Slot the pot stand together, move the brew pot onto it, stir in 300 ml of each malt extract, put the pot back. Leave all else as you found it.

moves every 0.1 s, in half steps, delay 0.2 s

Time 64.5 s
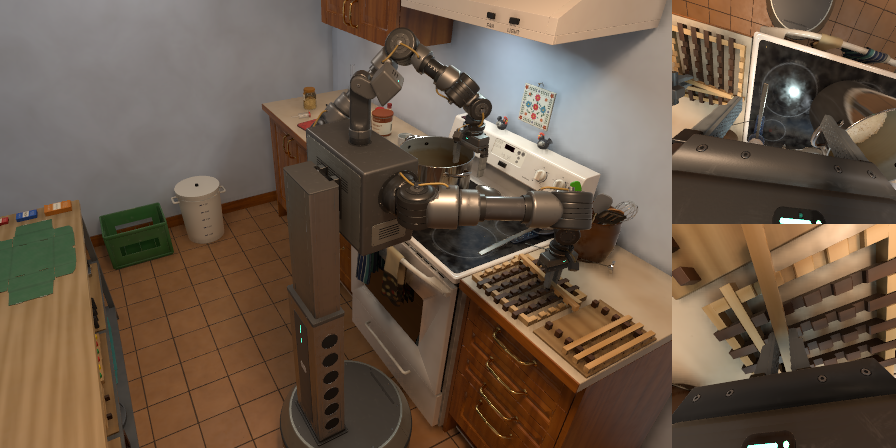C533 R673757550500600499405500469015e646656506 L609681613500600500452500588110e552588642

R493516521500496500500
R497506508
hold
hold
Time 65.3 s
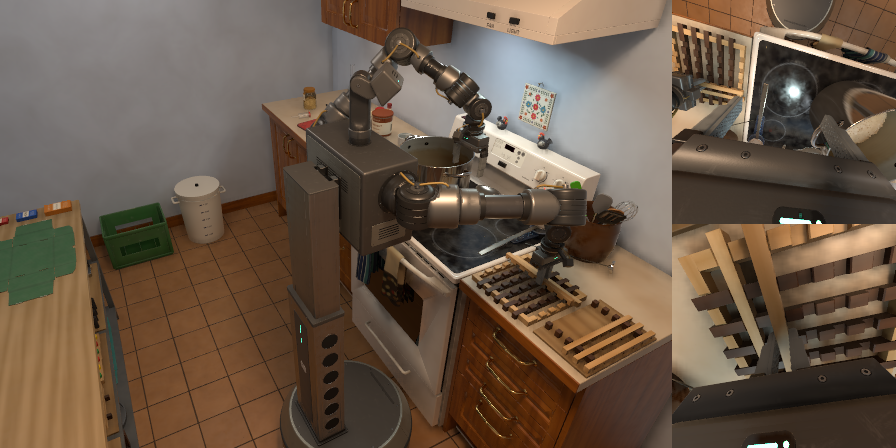C533 R670761559500600500411500454015e646658513 L609681613500600500452500588110e552588642

R502518498
R500522500
R498526500
R500530500
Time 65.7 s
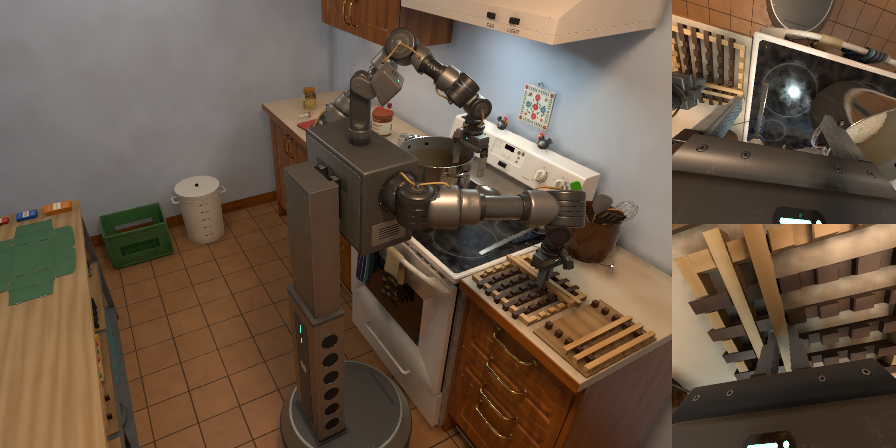C533 R671763559500600500411500454015e646660514 L609681613500600500452500588110e552588642

R500536500
R500536500
R500528500
R500526500
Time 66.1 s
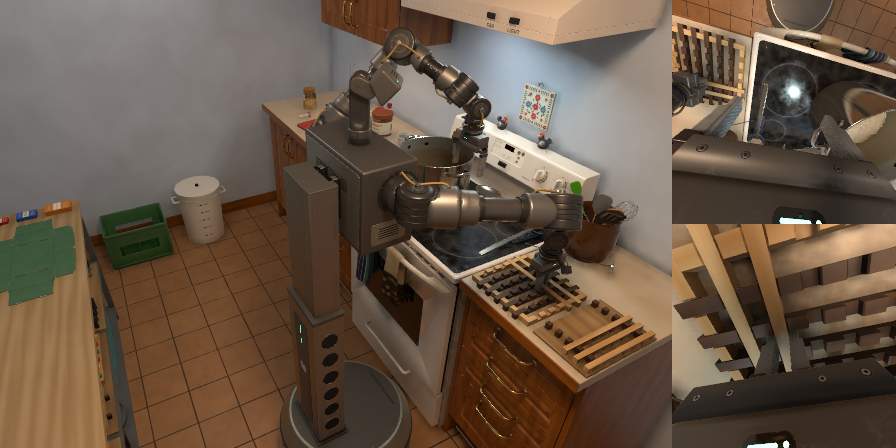C533 R671767559500600500411500454016e646663515 L609681613500600500452500588110e552588642

R500514498
R500504498500500500512
R500500498
hold
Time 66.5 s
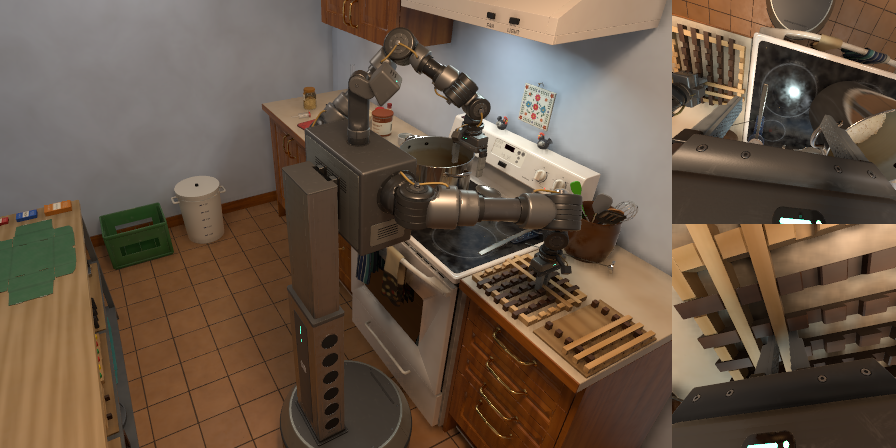C533 R671767559501600500411500454015e646664515 L609681613500600500452500588110e553588642

R498496502
R498492502
R498480502
R501468496500502500500
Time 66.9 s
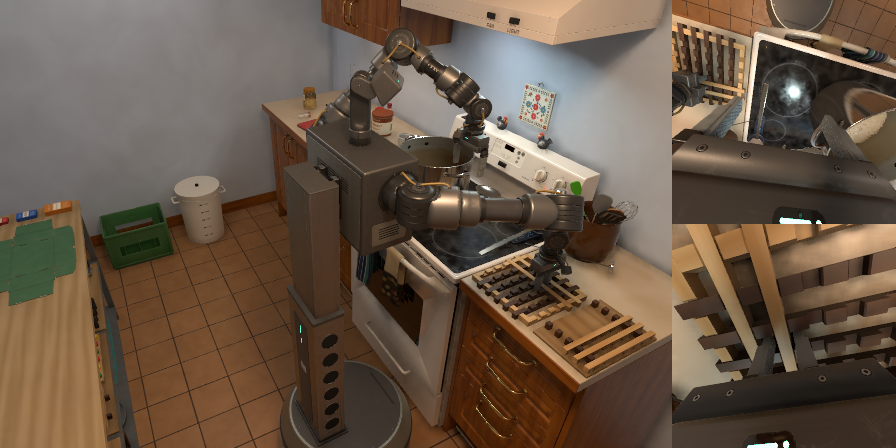C533 R671767559501600500411501454027e646663515 L609681613500600500452500588110e552588642

R505460481500516502500
R508460459500534502500e500472460
R512468435500552500500e497478441
R514480421500564500500
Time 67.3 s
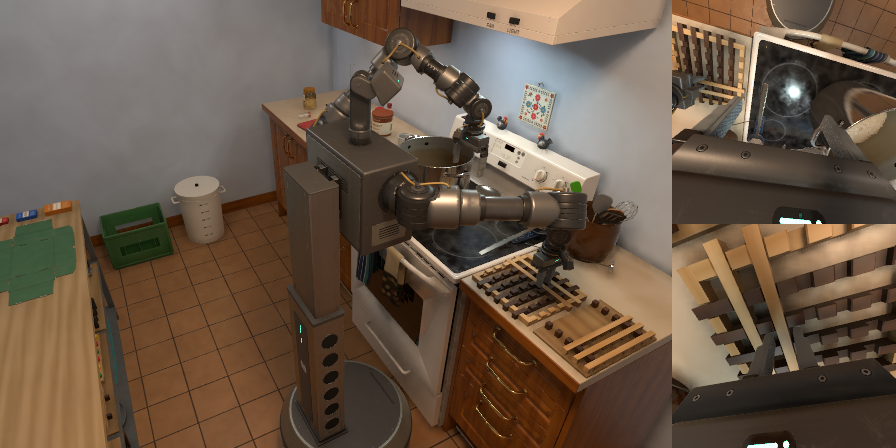C533 R672761557500600500408500461027e646660512 L609681613500600500452500588110e552588642

R515486413500570500500
R515490413500572500500
R517488414500572500500
R517488414500572500500
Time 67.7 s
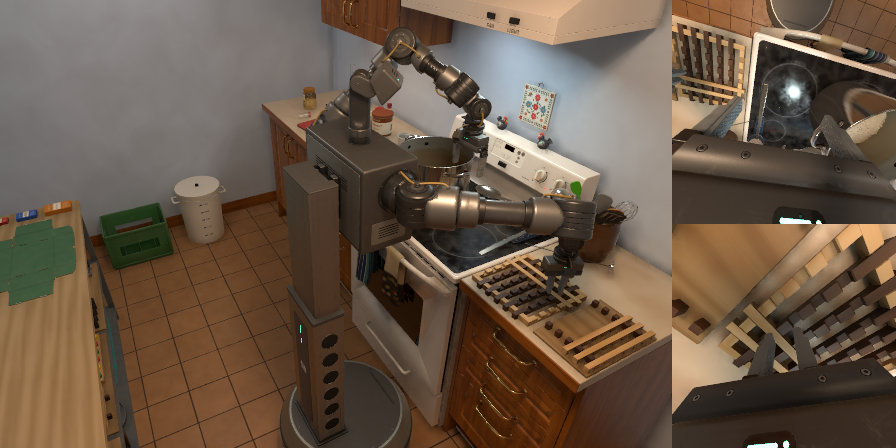C533 R674757541500600500400500506027e645658498 L609681613500600500452500588110e553587642

R515486413498570500500
R515486413498570502500
R515488415500570502500e482496449
R517490416500570500500e481494451
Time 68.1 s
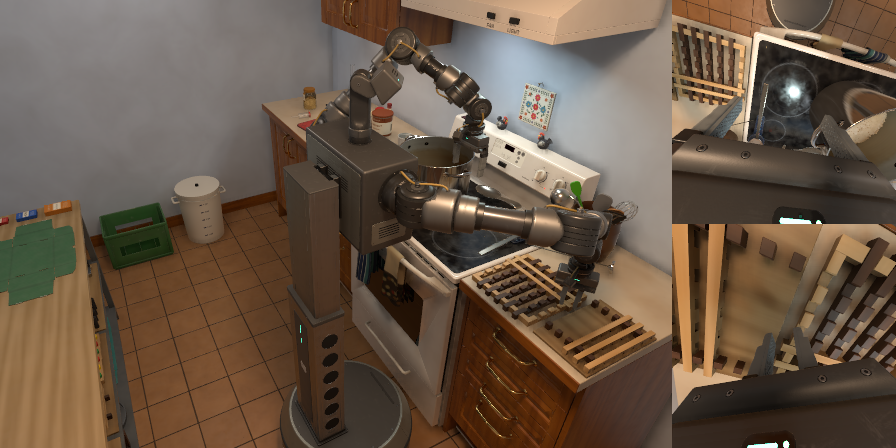C533 R678754523500600499416501554027e641658484 L609681613500600500452500588110e553587642

R517496416500558500500
R516502420500544500500
R510510433498526500500
R507512455
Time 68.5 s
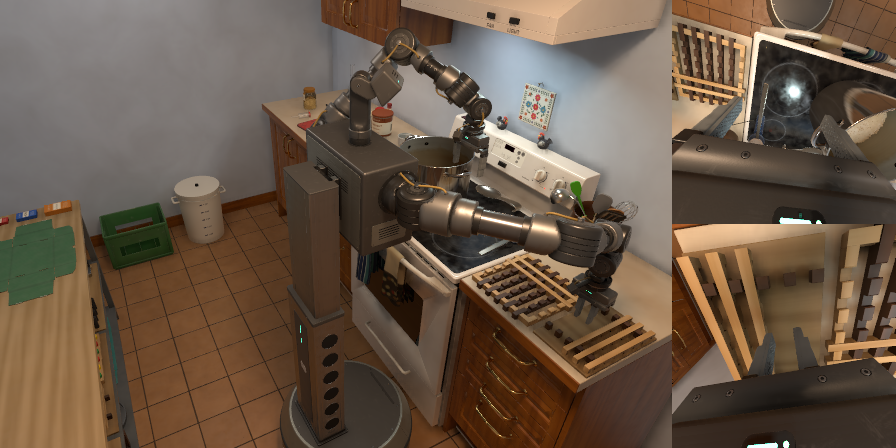C533 R681753505499600500448500585027e636658474 L609681613500600500452500588110e552588642

R505508479
R503502492500500500500
hold
hold
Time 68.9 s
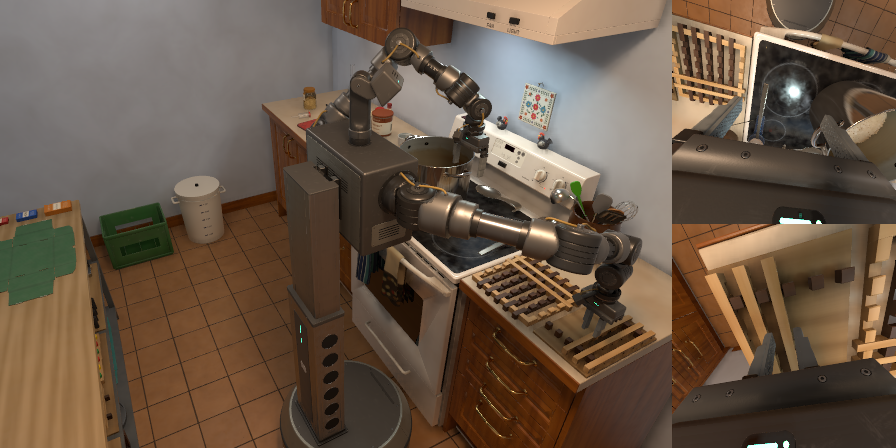C533 R682754497499600499454500589027e634659470 L609681613500600500452500588110e552588642

R498500502
hold
hold
R507512505
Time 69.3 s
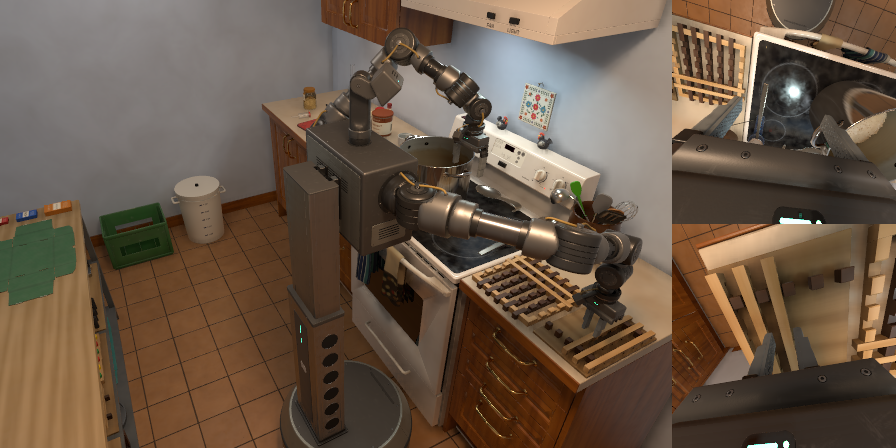C533 R682754497499600499455500589027e634659470 L609681613500600500452500588110e552588642

R515524510
R522536514500498498500
R524540514
R522538514
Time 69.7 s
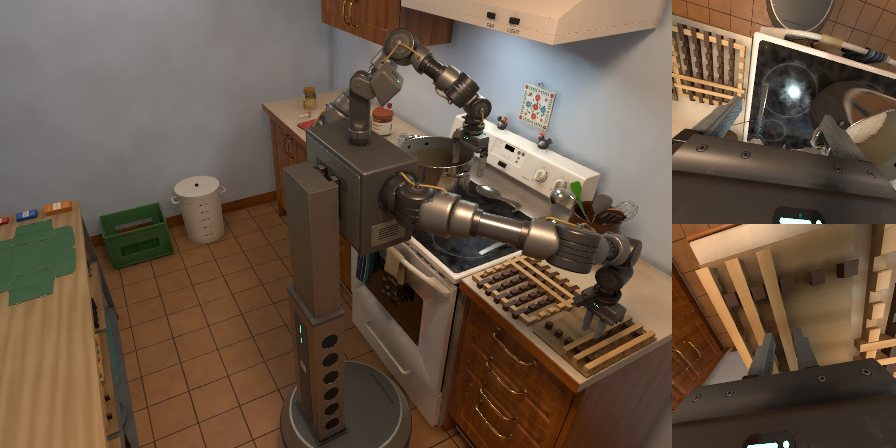C533 R684758498499600500455500589027e636661473 L609681613500600500452500588110e552588642

R519530511500500500473
R509516505
hold
hold
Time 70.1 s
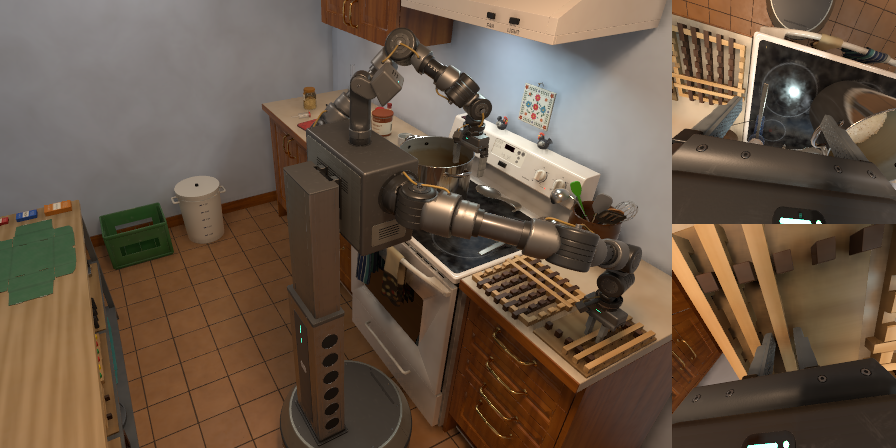C533 R689765501500600500454500589027e639666479 L609681613500600500452500588110e552588642

R500498500
hold
hold
hold
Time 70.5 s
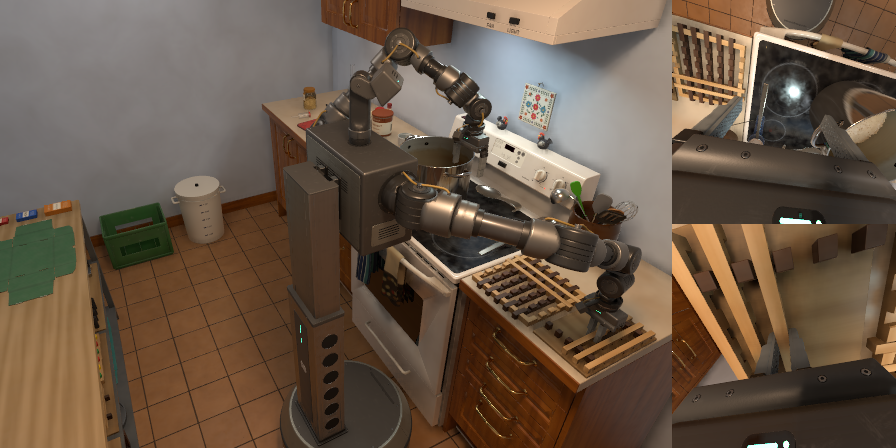C533 R689765501500600500454500589015e639666480 L609681613500600500452500588110e552588642

R500496502
R498480500
R498460502
R495442507500492500500
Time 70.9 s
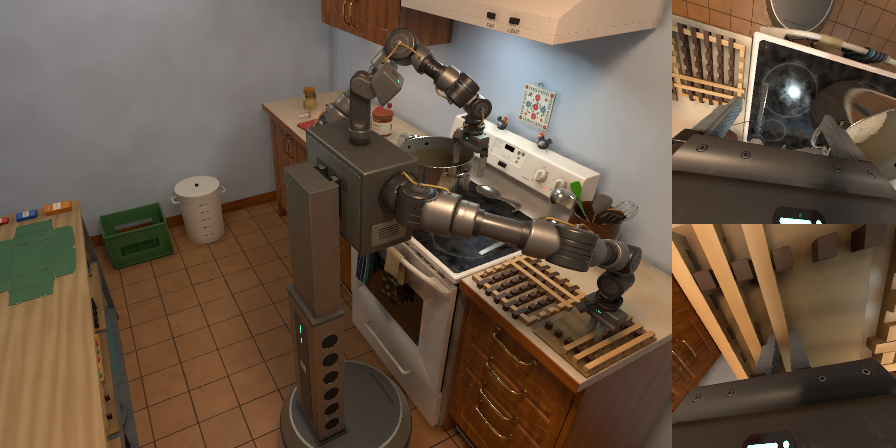C533 R689765501500600500454500589015e639666480 L609681613500600500452500588110e552588642

R489436521500482500500e498456490
R477458543500462500500
R466486566500442500500
R460504577500430502500
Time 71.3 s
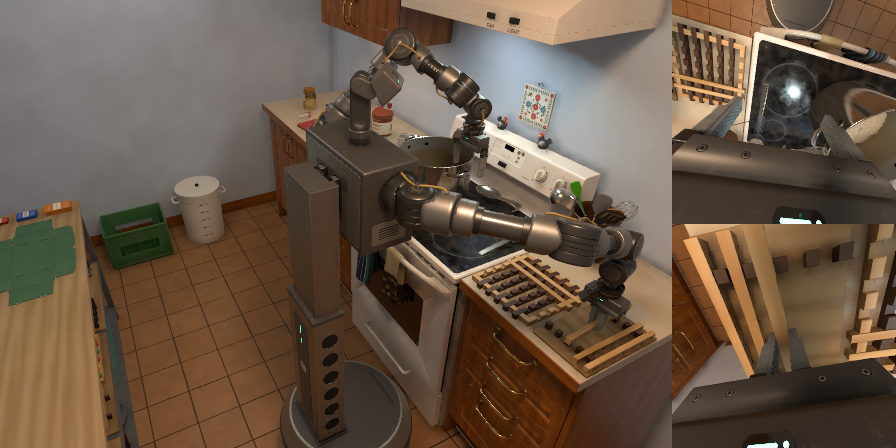C533 R687754503501600500446500584015e638660477 L609681613500600500452500588110e552588642

R459508581500428502500
R459508581500428500500
R457506580500426500500
R457506580502426500500e514488541
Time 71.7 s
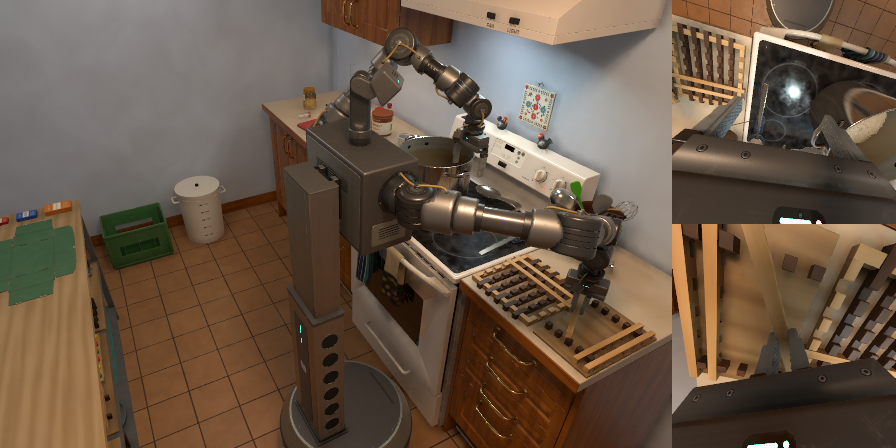C533 R680754519500600500413500549015e639657481 L609681613500600500452500588110e552588642

R457506580502426500500
R459506581500428500500
R457506580500428500500
R460510577500436500500
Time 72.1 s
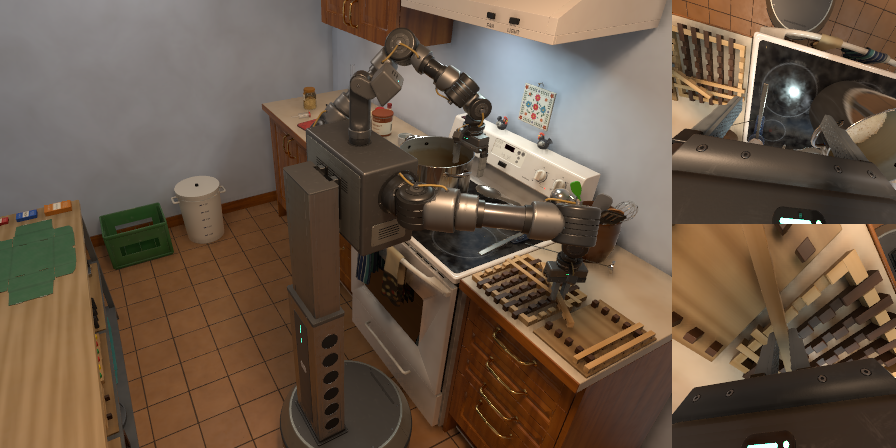C533 R671755536500600500400500498015e642656489 L609681613500600500452500588110e552588642

R463514569500446500500
R471520556500466500500
R477520541
R488514523
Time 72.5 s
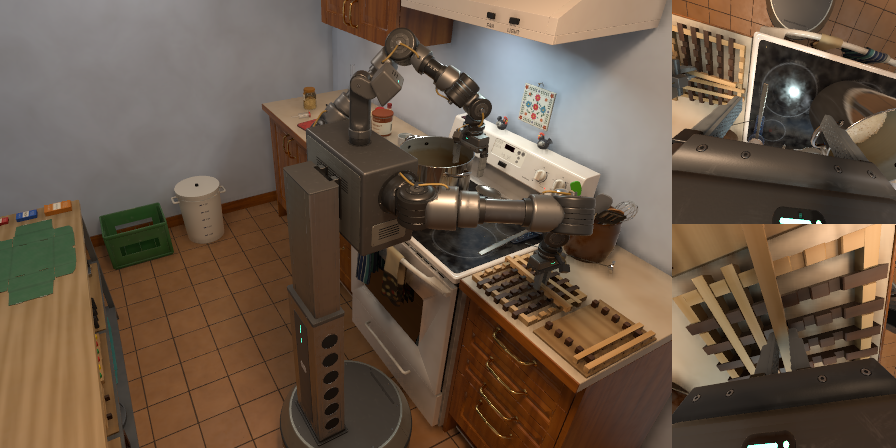C533 R663758551500600500410500457015e645656501 L609681613500600500452500588110e552588642

R497506508502500500500
hold
hold
hold
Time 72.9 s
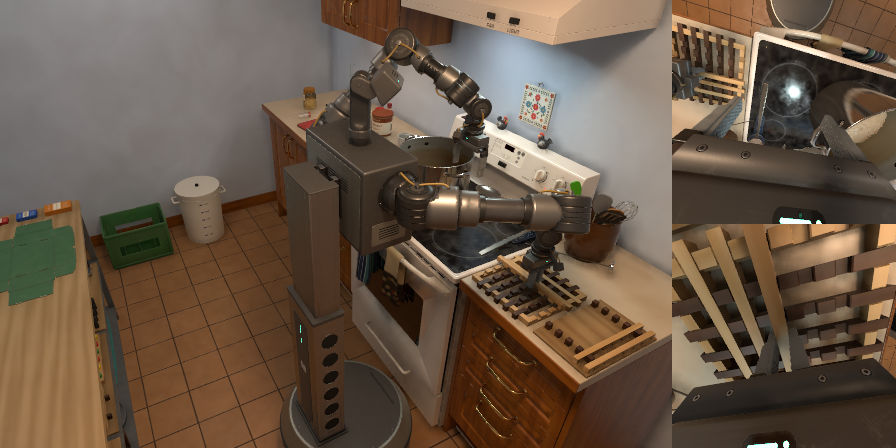C533 R661761555500600500411500454015e646659506 L609681613500600500452500588110e552588642

hold
R500504500
R500512498
R500520498
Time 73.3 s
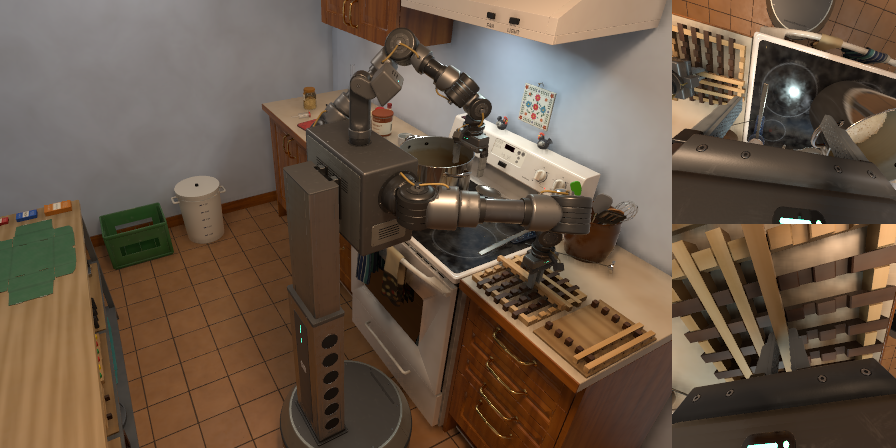C533 R662761555500600501411500454015e646659505 L609681613500600500452500588110e552588642

R500524498
R500526500e504510515
R500530500500500502500e500510512
R500534500e500518512
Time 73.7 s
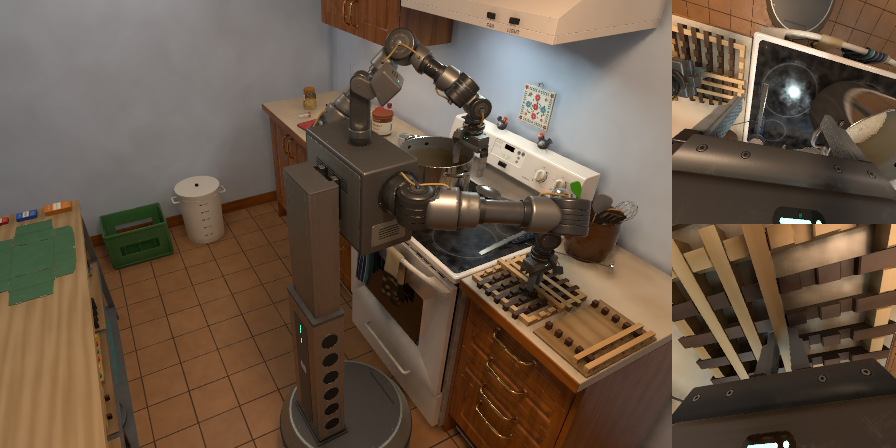C533 R662764555500600500411500454015e646661506 L609681613500600500452500588110e552588642

R500534500e500524510
R500528500
R500526500
R500514500
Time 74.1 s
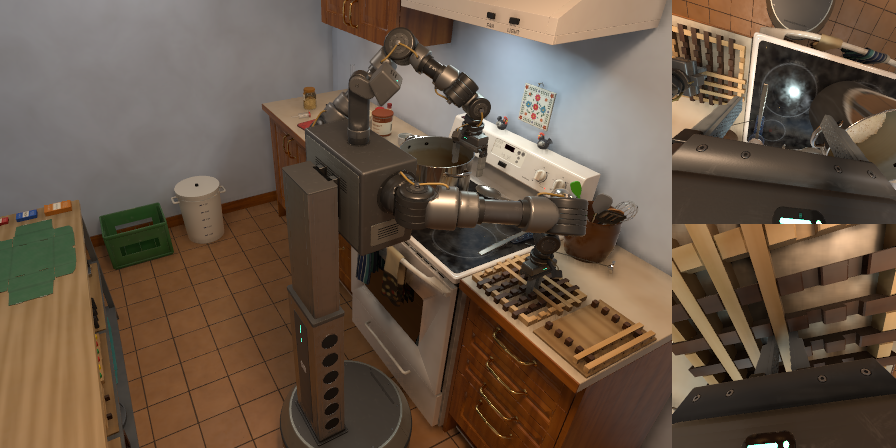C533 R662768555500600500411500454015e646662508 L608681613500600500452500588110e553588642

R500504500500500502512
R500500500
hold
R496496499
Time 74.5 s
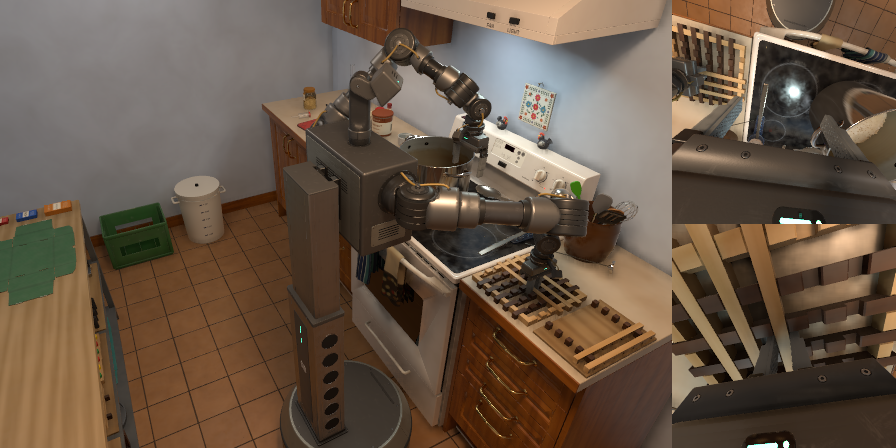C533 R662768555500600500411500454025e646662508 L609682613500600500452500588110e552588642

R496494499
R498482500
R503468496500502500500
R509458479500516500500
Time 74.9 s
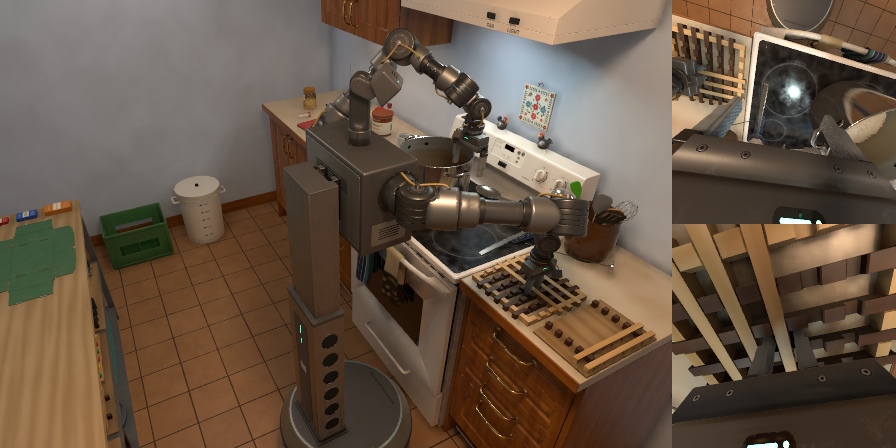C533 R661767555499600500411499454027e646662507 L609681613500600500452500588110e552588642

R517458458500532500500
R524468433500550500500
R531480416500564500500
R535488406498572500500e484496431
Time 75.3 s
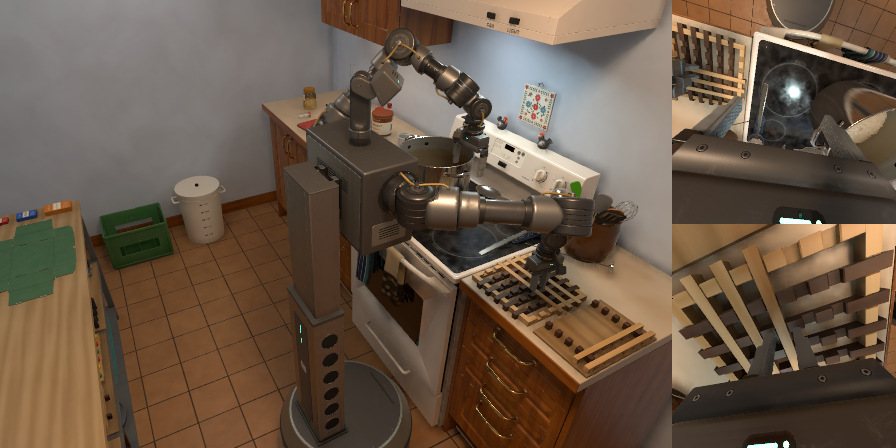C533 R664759549500600500405500468027e645658502 L609681613500600500452500588110e552588642

R537490406498572500500e483494437
R537488406498572500500
R536486408500572500500
R534486408500572500500
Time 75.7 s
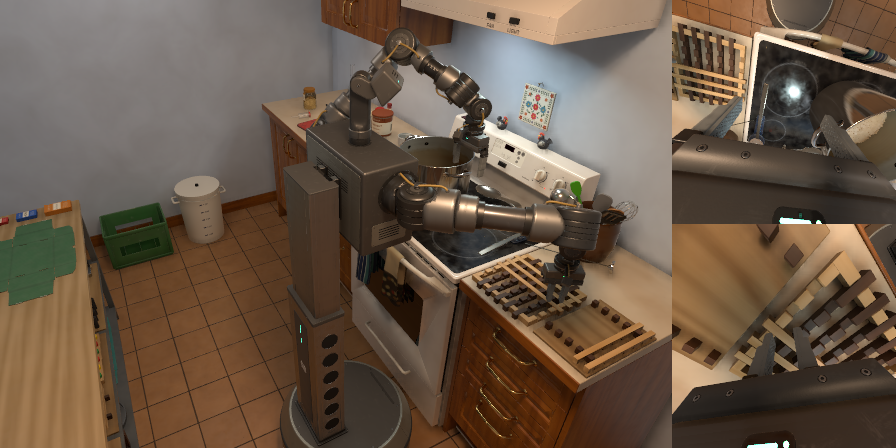C533 R671756530500600500402500518027e642657488 L609681613500600500452500588110e552588642

R535486406500570500500
R537488406500572500500
R536490408500570500500
R533496414498558500500
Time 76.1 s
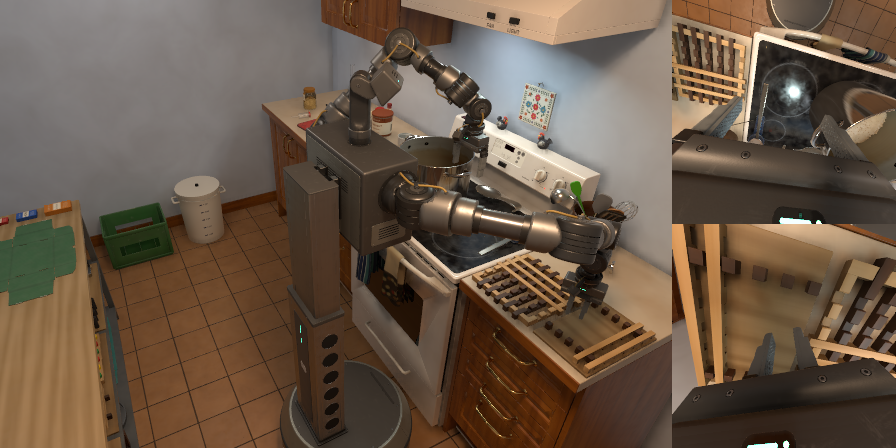C533 R678753511500600500423499564027e637657476 L609681613500600500452500588110e552588642

R531502418498544500500e492500485
R524508435500524500500
R517510456500510500500
R508510477
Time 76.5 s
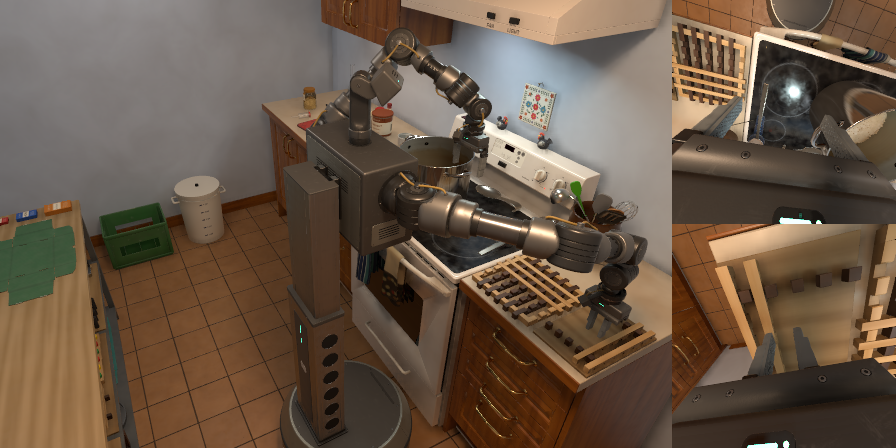C533 R685753493499600500453499588027e634658471 L609681613500600500452500588110e552588642

R503504492
hold
hold
hold
